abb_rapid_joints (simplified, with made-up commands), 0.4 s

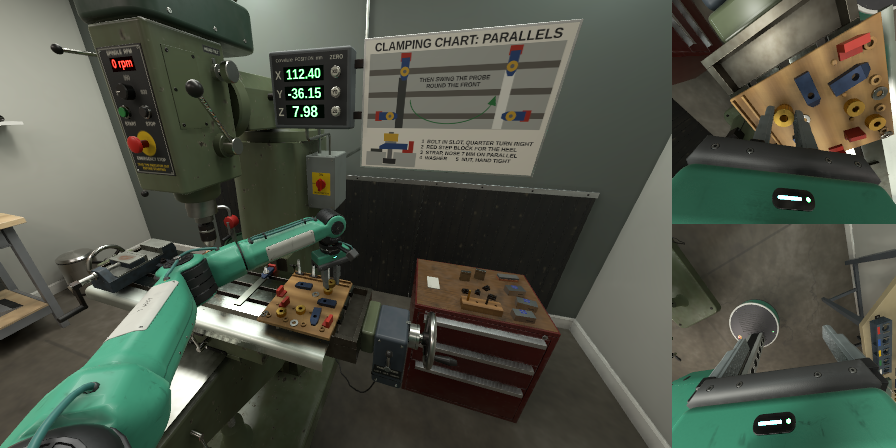R joints 162 71 -124 111 -57 115 -140, 393 -424 380, 0 0 -100, 0 -100 0, 110. L joints 75 51 -68 80 79 -97 91, 671 404 61, 1 0 -100, -90 43 0, 29. Torso joints 677. Base. Head 32 24. Camera 133 48 553, 77 49 -41, 53 -85 0
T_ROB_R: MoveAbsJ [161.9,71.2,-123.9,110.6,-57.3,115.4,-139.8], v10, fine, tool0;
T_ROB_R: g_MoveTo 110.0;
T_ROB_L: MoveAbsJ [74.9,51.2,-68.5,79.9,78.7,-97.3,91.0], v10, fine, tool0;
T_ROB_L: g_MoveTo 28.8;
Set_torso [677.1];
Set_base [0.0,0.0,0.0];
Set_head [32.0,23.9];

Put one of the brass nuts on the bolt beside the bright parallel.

T_ROB_R: MoveAbsJ [161.9,71.2,-123.9,110.5,-57.3,115.4,-139.8], v10, fine, tool0;
T_ROB_L: MoveAbsJ [73.8,58.7,-66.9,75.7,79.3,-96.5,111.3], v300, fine, tool0;
T_ROB_L: g_MoveTo 0.3;
Set_base [0.1,-0.1,0.0];
